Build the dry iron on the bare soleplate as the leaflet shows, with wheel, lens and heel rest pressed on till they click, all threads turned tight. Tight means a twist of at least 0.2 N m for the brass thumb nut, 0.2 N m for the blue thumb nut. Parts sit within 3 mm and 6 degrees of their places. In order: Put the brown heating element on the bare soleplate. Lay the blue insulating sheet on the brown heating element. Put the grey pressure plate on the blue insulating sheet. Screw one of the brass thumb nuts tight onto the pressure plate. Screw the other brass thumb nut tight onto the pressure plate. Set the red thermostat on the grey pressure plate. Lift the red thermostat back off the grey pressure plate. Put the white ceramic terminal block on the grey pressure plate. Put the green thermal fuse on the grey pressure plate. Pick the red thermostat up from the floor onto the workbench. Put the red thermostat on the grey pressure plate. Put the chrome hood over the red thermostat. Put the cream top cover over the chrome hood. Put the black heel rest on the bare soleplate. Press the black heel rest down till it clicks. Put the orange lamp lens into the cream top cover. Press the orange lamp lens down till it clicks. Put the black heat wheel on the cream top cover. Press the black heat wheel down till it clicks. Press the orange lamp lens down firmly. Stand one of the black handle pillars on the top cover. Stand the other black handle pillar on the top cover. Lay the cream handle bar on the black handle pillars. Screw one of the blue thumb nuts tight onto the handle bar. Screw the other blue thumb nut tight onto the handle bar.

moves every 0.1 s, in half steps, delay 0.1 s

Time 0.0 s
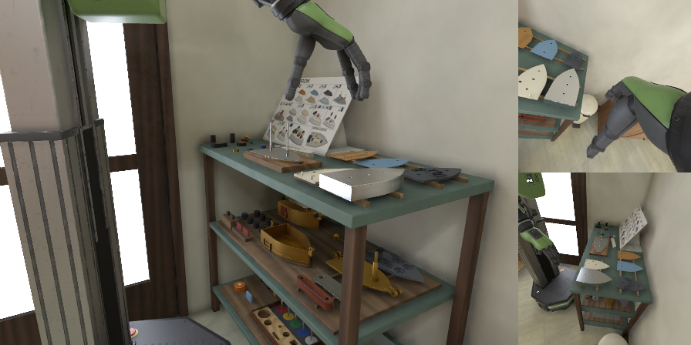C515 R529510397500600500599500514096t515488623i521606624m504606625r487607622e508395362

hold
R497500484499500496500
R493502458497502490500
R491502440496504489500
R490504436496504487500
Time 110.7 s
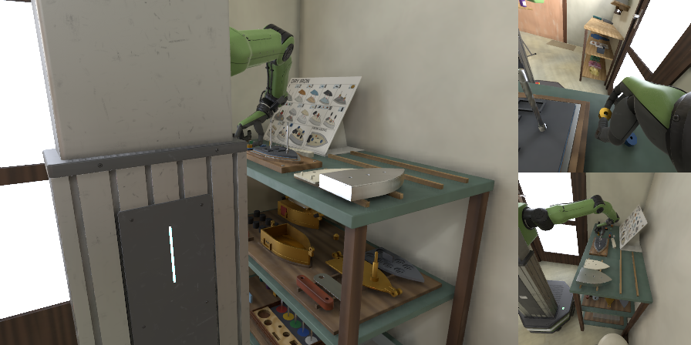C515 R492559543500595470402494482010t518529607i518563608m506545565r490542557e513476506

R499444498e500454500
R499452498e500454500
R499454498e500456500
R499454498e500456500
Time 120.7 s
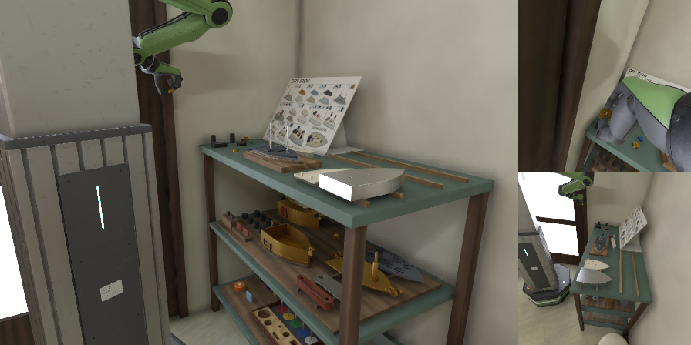C515 R427514566504588548574465558010t517529607i518563608m506545565r490542557e474450529

R501500497 B500500430
B500500425
B500500422
B500500420
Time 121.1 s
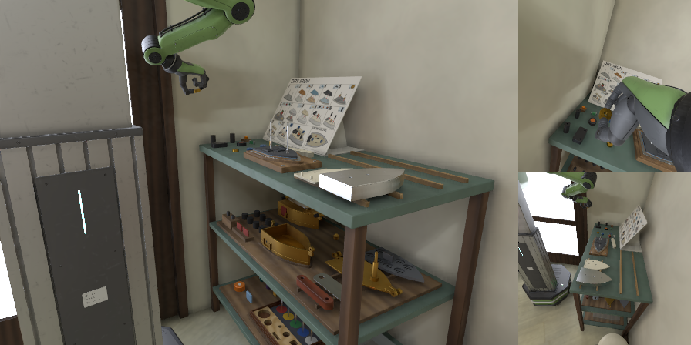C515 R454514555514588546584465541010t517529607i518563608m506545565r490542557e492450509

B500500419
B500500420
B500500423
B500500427
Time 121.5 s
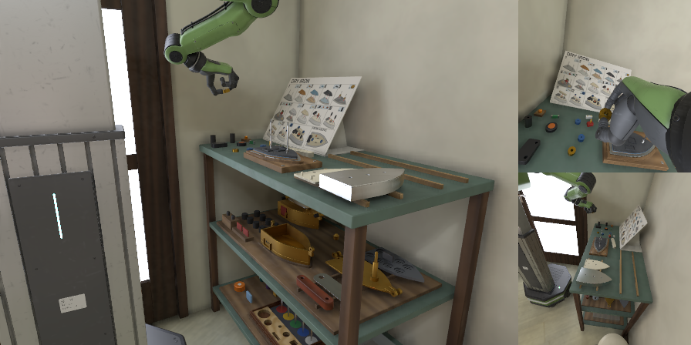C515 R480514537524588541592465520010t517529607i518563608m506545565r490542557e507450482

B500500433
B500500439
B500500447
B500500457
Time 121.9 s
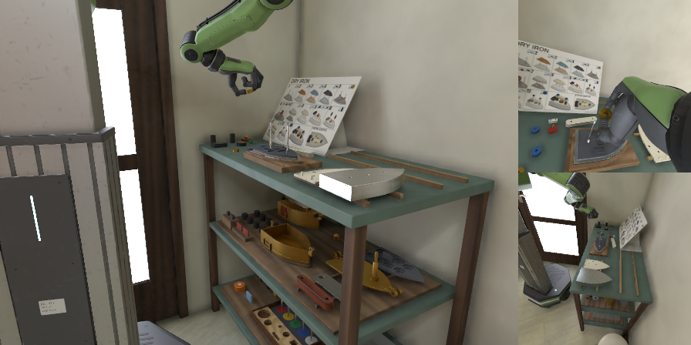C515 R498514517532588536594465501010t517529607i518563608m506545565r490542557e514450460

B500500467
R499498503 B500500477
B500500487
hold
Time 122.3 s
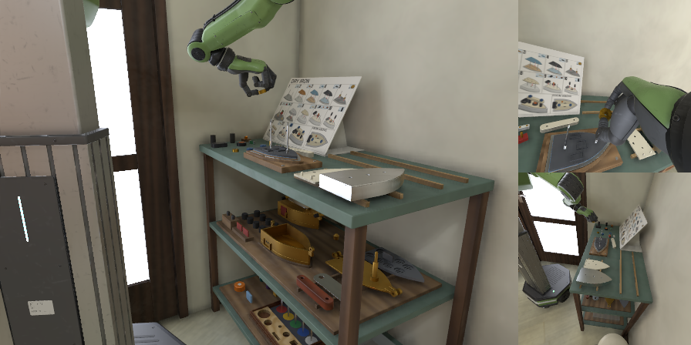C515 R505514507535588533594465493010t517529607i518563608m506545565r490542557e515450451

hold
hold
R500504500 B500500500
R500518500e500518500
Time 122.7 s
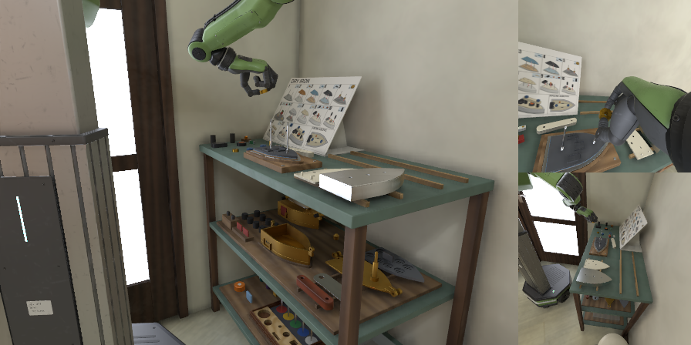C515 R506514507535588532593465492010t517529607i518563608m506545565r490542557e515450451

R500534500e500534500
R498542501e500544500
R498538501e500542500
R498526501e500530500
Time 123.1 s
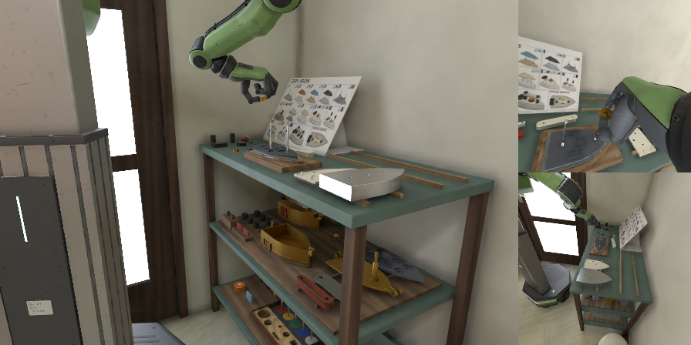C515 R506521507535588532594465492010t517529607i518563608m506545565r490542557e515458451

Re500514500
hold
hold
hold
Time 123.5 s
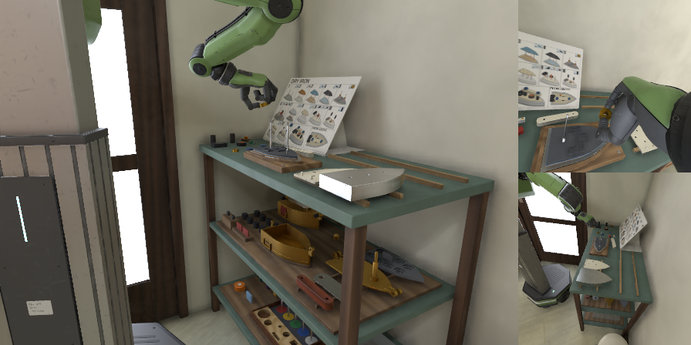C515 R506523507535588532593465492010t517529607i518563608m506545565r490542557e515460450

R510504512502504499500
R523508526502510499500
R530514541501516504500
R529520552502518506500i501494497r500500501
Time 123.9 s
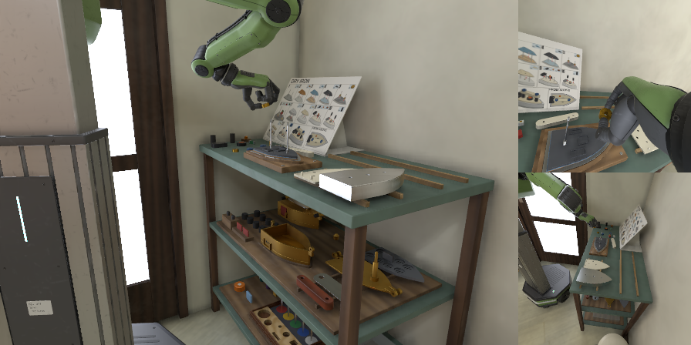C515 R509524511537588531593466487010t517529607i518563608m506545565r490542557e512469447

R521524559501516510500t499503498i501493497m500500499
R511526562498512515500t499504498i501492496r500500499
R500524554498506515500m500500498
R494516542500504513500t500505497i502491495r500501498
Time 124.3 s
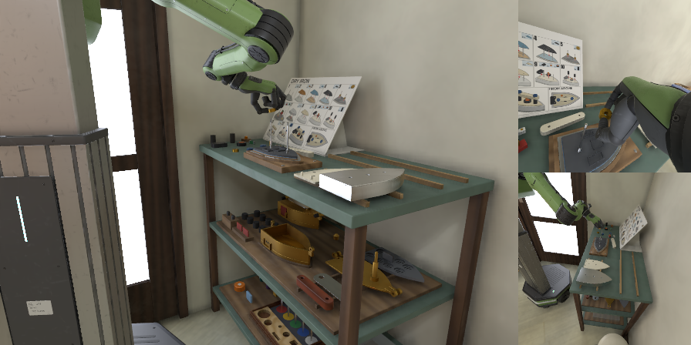C515 R512530523531591527594474477010t517529607i518563608m506545564r490542557e503488450

R495508523i502492496
R498502507501500502500t500502498i501494497
Rm500500501r500500501
Rr500499501
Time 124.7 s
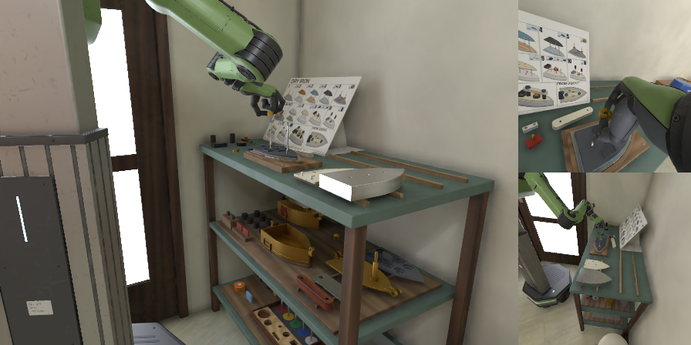C515 R512532527528593526595478476010t517529607i518563608m506545563r490543556e501491452

Rm500500502r500499502
hold
R500504500500502500500
R500512500501504502500
R500514500501506504500
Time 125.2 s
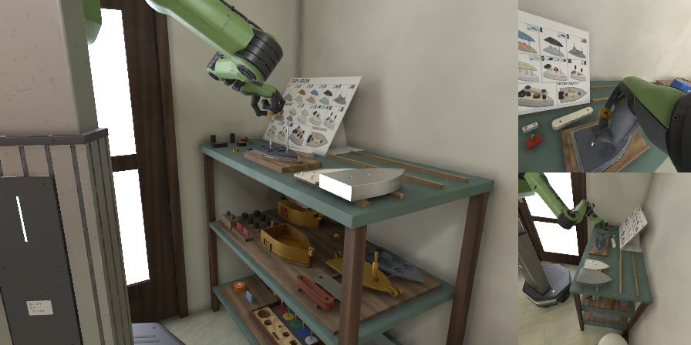C515 R512532527527593526595479476010t517529607i518563608m506545565r490542558e500492452

R501512502
R501508502
R500508500501500502500
R497508499
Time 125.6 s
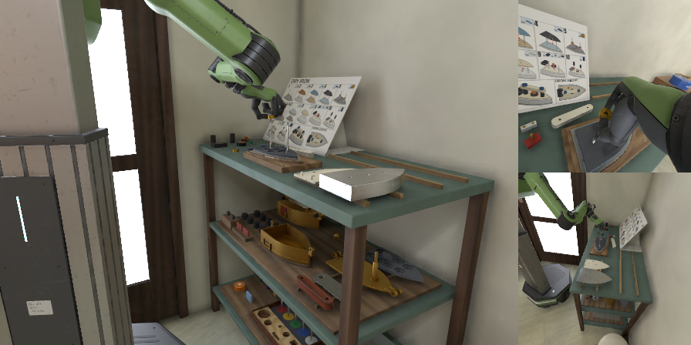C515 R512535527526593526595481474010t517529607i518563608m506545565r490542558e499493452

R497508499
R500510500501498502500
R500516500501498502500
R500532500500498506500
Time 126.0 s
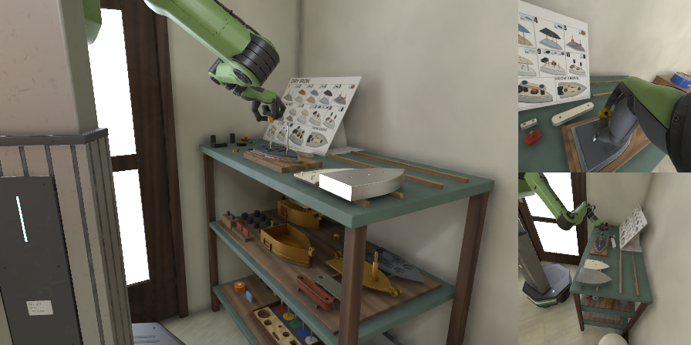C515 R512537527525593527595482474010t517529607i518563608m506545565r490542558e499494451

R500552500501498510500
R500560500501498510500
R500556500501498510500
R500544500501498508500t499503498i501493497m500500499r500500499
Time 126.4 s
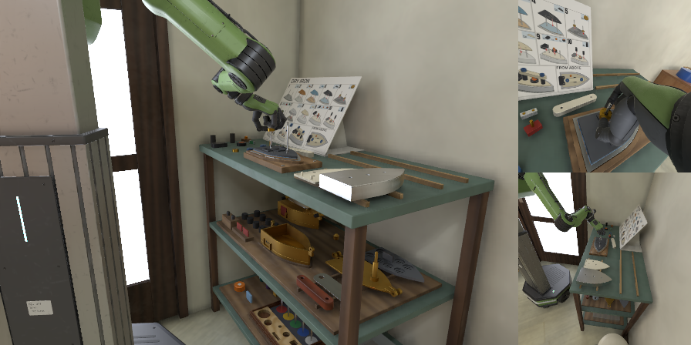C515 R512548527518595527596489475010t517529607i518563608m506545565r490542558e495498449

R497532499t499502498i501494497
R498520501499500504500t499502499
R500514500m500500501r500500501
R500508500
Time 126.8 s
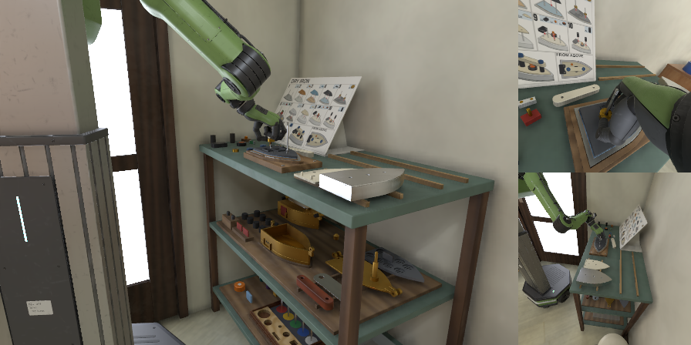C515 R511554527514595527597493476010t517529607i518563608m506545564r490542557e493500448

R500504500
hold
R498500501
hold
hold
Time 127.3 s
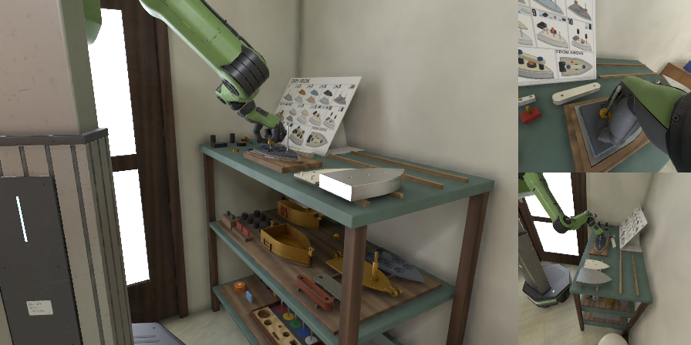C515 R511555527513595527597493476010t517529607i518563608m506545565r490542558e493500448

R500500500
Rt500501499i501497499
R500502500500500500500t500501500i500499500
Rt500501500i500499500
R498504501t500501500i500499500
R498506501t500500499
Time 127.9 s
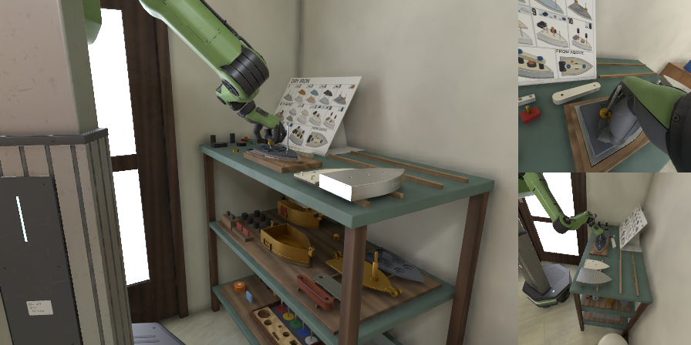C515 R512555527513595527597493476010t517529607i517564609m506545565r490542558e493500448

R500508500501500502500i500499499
R500508500
R500508500t500501500
R500506500i500498499
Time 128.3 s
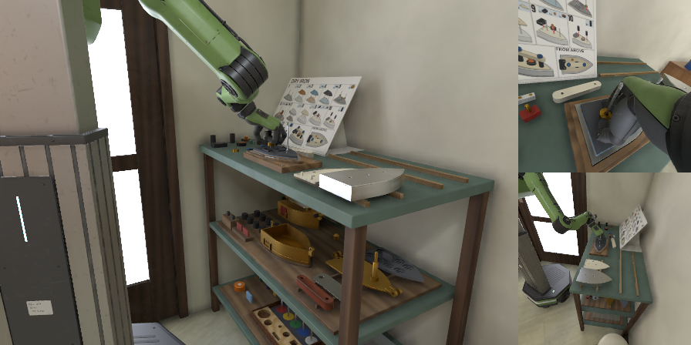C515 R511557527512595527597494476011t517529607i517564609m506545565r490542558e492501448

R500506500
R498504501501510502500
R498502501501526502500
R500500500501548504500
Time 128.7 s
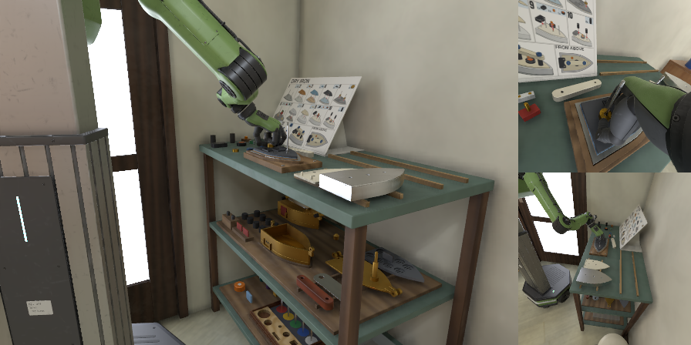C515 R511558527513595527596496471011t517528607i518563608m506545565r490542558e490503450

R498500501501568504500t500502500
R499500503501570502500t500495501i500504500
R499500503500558500500i499505500
R500500500500528500500t500494500i500505499
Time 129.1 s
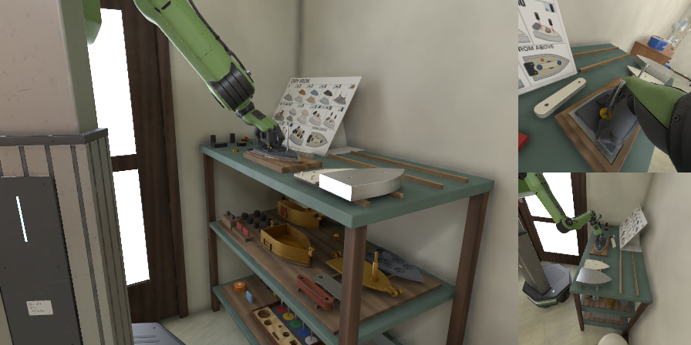C515 R511558527521596520573498432014t516526608i517565608m506545565r490542558e483509463

R499498498500488500500t500499499m500500502r500499502
R503498497499450498500t500501499i500501500m500499505r500498504
R505498496499424496500m500500506r500499505
R502500499498410494500m500500505r500499505
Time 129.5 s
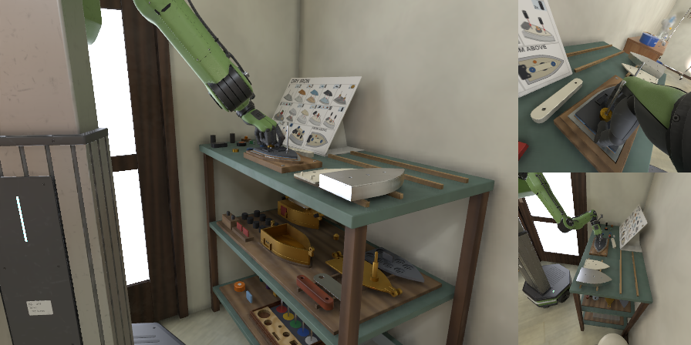C515 R512558527518596523583497444017t517524607i517569608m506544569r490541561e488506455

R500500500498406492500m500500504r500500504
R501502502499406492500
R501500502500406494500
R500500500500408500500
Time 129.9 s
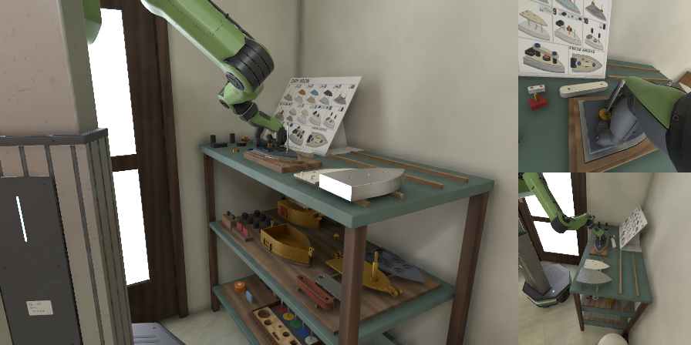C515 R512558528505595530599492510017t517525607i517569608m506544573r490541565e502488441

R501500502497408509500m500500501
R501502504492418515500t501505500i501495500
R499502504488436516500
R499500503492466509500i501495500
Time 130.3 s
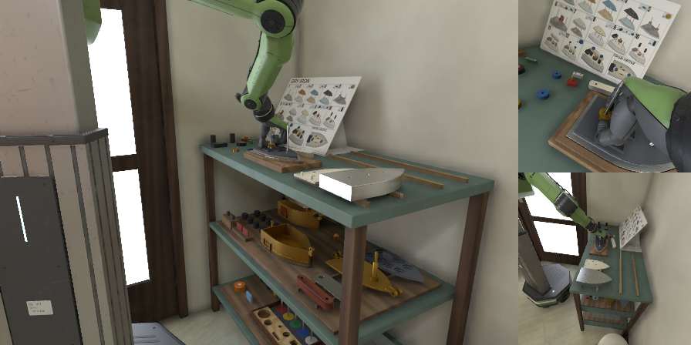C515 R511558527484596524578497563015t517525607i517568608m506544574r490541566e513465446

R498498501502506499500t500500499i500499499
R499498498510544491500t500502498i500498498m500500498r500500499
R499498496512572486500t500505497i500496497m500500497r500500497
R497498499509586489500t501502499i500499499m500500497
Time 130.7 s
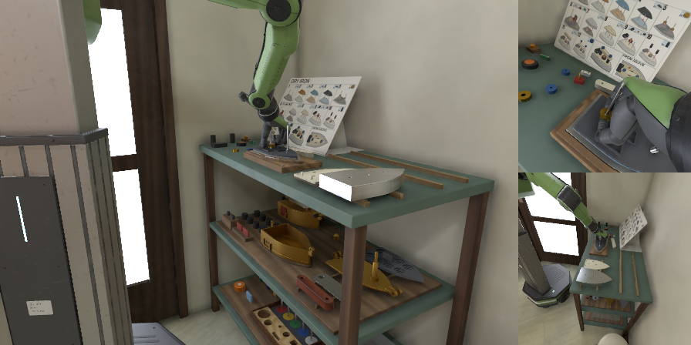C515 R511558528487596526582496557012t517527606i518564607m506544573r490541565e511471443

R496500501503592495500t501502499i500499500m500500497r500500497
R497500503499594503500t501503499i500498500m500500497r500500497
R497500503500594506500t501503498i500497499m500500497
R499500503501594508500t501503498i501496498m500500497r500501497
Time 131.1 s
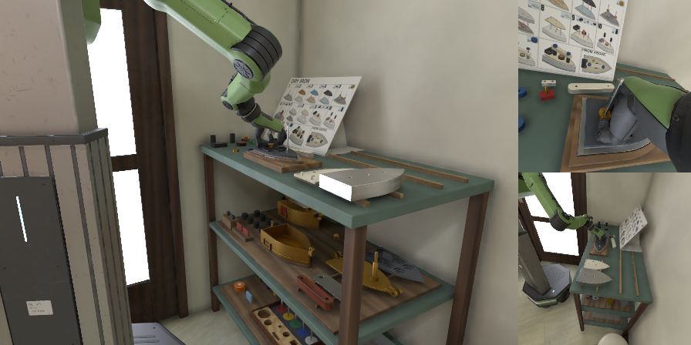C515 R511558527508595529600494493010t517529606i518564607m506544569r490541561e494499445

R501500502502594508500t501504498i501495498m500500497r500501497
R499498503501588504500t501502499i501497499m500500499r500500499
R499498503501570502500t500501500i500499500m500500501r500499501
R501500502500540500500t500499500i500501500m500500502r500499502
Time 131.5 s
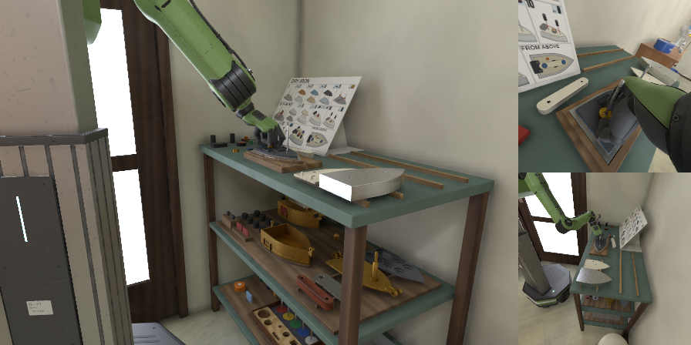C515 R511558527521596521575498434010t517530606i518564607m506544567r490541559e483509462

R502500499500500500500t499496500i499502500
R504500499500460500500t500496500i500503500
R506500498499430498500i500502500
R504500499498412494500i500502500m500500502r500500502
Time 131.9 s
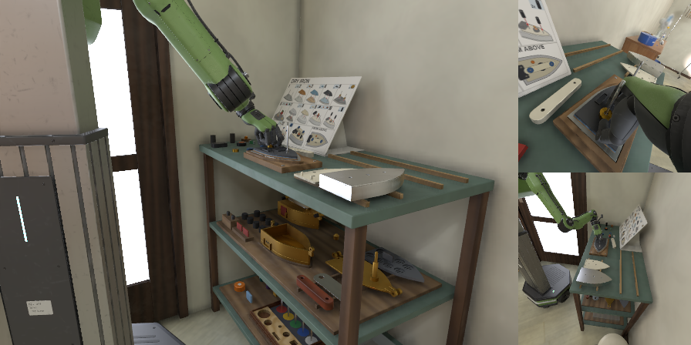C515 R511558527519596523581498442014t516526606i518567607m506544568r490541560e487507456

R502500499498406492500m500500504r500500504
R500500500499406492500
R501500502502406493500
R503500501501406497500m500500501r500500501
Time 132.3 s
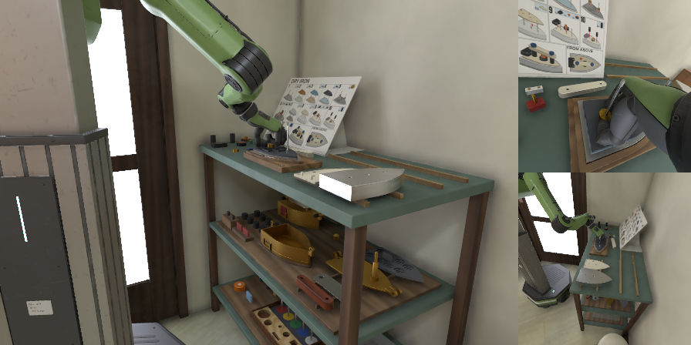C515 R512558527506595530599492507016t516525606i518568607m506544572r490541564e501489441

R503500501498408507500m500500502r500500501
R501502504492416513500t501505500i500496501r500500502
R499502504488432514500
R499500503491458511500i500495500
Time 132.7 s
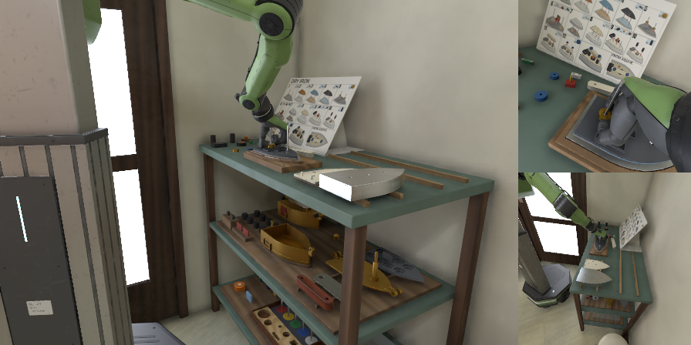C515 R511558528483596523576498565013t517527606i517566608m506544574r490541565e515461449

R498500501501500502500t500500499i500500499
R499498498508538493500t500502498i500498498m500500498r500500498
R499498496512566486500t501505498i501496498m500500497r500500497
R499498498508582487500i501495498m500500497
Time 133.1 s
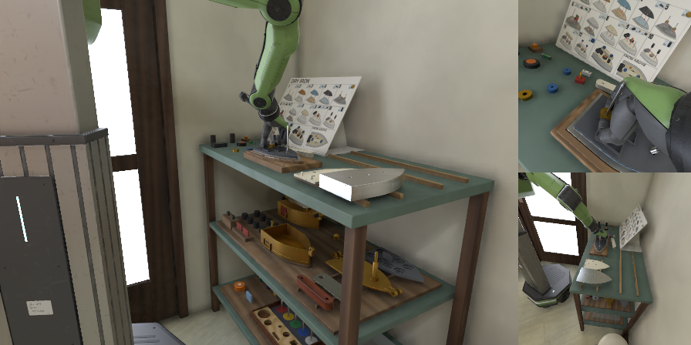C515 R511558528485596525580497560011t517528606i518564607m506544573r490541565e511470444

R498500501504592492500t501506498m500500497r500500497
R499500503500594500500t500506497m500500497r500500497
R499500503500594506500t500508497i501493497m500500497
R501500502501594508500m500500497r500501497
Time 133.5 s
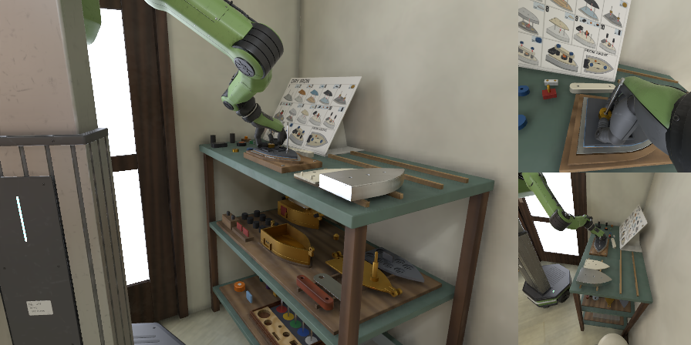C515 R511558527507595530600493497010t517529606i518564607m506544569r490541561e495498445

R500500500502594508500m500500497
R500500500501590504500t501505498i501494498r500500499
R498500501501574502500t500502499i500498499m500500501r500499501
R501500502500552500500t500499500i500501500m500500502r500499502
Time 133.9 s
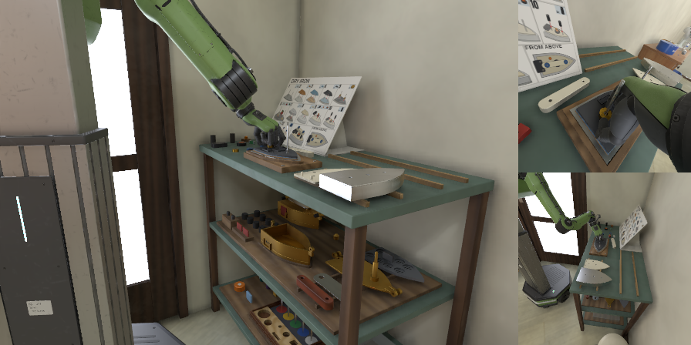C515 R511558527519596523581498441010t517529607i518564607m506544566r490541559e485508458

R502500499499528498500t500497500i500502500
Rt500496501i500502500
Rt500497500
Ri500501500
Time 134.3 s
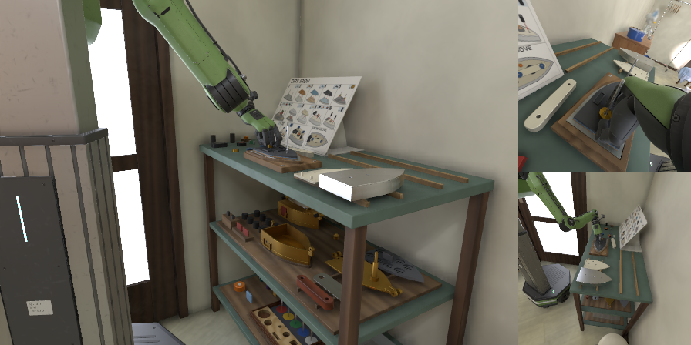C515 R511558527524596517564498423014t517527607i518566607m506544568r490540561e482510465

Ri500501500m500500503r500500502
Rm500500504r500500503
Rm500500505r500500504
R502500499
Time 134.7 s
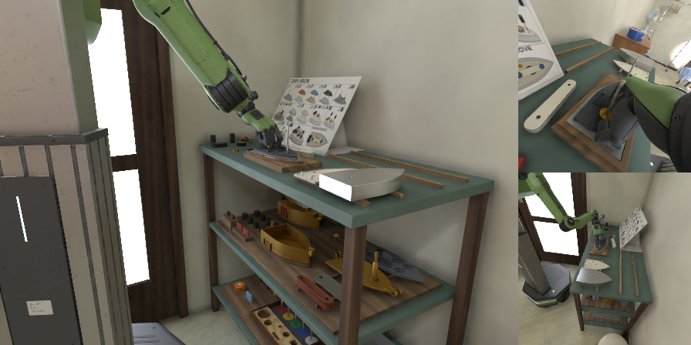C515 R511558527524596517564498424016t517525606i518568607m506544572r490540564e482510465

Rm500500502r500500502
Rm500500501
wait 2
R500500500500488500500
R502500499500470500500
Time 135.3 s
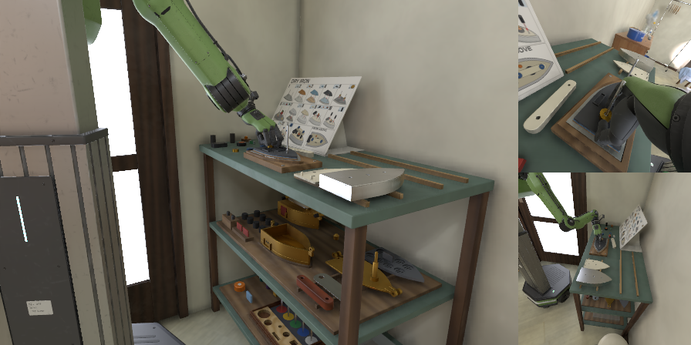C515 R512558527524596517565498424016t517525606i518568607m506544574r490540566e482509464

R504500499500446500500
R502500499499422496500
R501498497498410494500
R500500500498406492500
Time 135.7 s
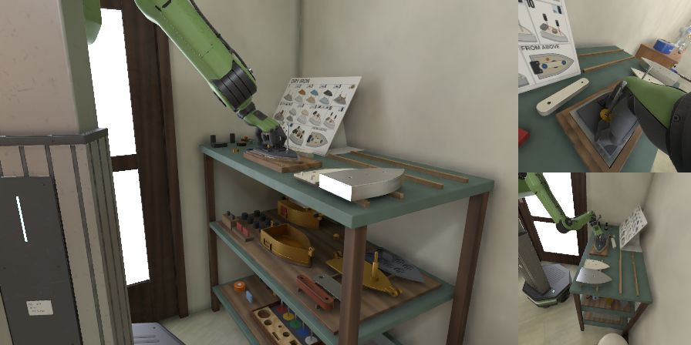C515 R512558527515596526592496461016t517525607i518568607m506544574r490540566e491503450

R503502501499406492500
R503502501501406496500
R502500499501406502500
R501500502497408509500
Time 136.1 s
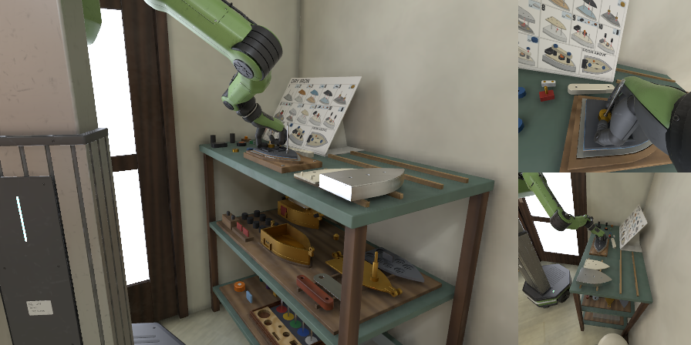C515 R512558528500595530596491528016t517525607i518568607m506544574r490540566e507479441

R499502504490420516500i500496501
R499502504488438514500
R501500502i500498500
R500498500501510497500t500505499i500498499
